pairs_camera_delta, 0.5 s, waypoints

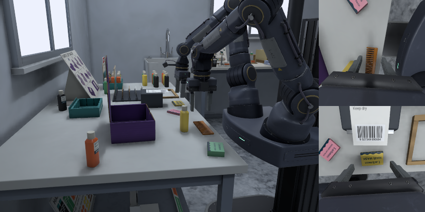R 107 -69 1331, -6 96 26, -15 -27 95, 108. L 165 8 1023, 0 96 27, 99 -4 12, 58. Base. Camera 353, 0 -96 -27

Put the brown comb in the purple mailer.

R: position x=+1 y=+1 z=+0 rotation rx=+0.0 ry=+0.1 rz=+0.1 | L: position x=+4 y=+55 z=+9 rotation rx=+0.0 ry=+0.0 rz=-0.2
